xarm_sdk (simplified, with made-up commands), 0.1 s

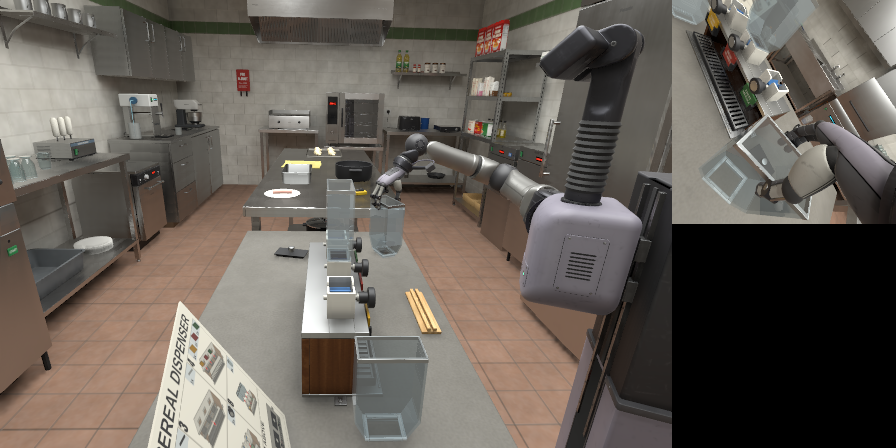R 497 -256 244, 0 0 -100, 72 70 0, 52, tips 12 7 105, 20 71 105, 5 71 105, -8 36 47. Base. Camera 241 835 563, 34 -88 -33, -93 -37 2
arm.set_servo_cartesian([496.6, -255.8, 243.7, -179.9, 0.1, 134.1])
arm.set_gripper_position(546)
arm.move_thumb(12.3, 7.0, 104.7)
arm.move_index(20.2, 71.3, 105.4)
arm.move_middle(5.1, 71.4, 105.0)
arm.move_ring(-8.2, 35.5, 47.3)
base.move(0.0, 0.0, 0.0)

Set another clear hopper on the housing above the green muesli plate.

arm.set_servo_cartesian([504.9, -233.8, 310.9, -179.9, 0.0, 129.6])
arm.set_gripper_position(390)
arm.move_thumb(14.9, 43.0, 95.7)
arm.move_index(18.8, 50.8, 102.3)
arm.move_middle(4.5, 52.8, 100.9)
arm.move_ring(-8.1, 34.8, 48.0)
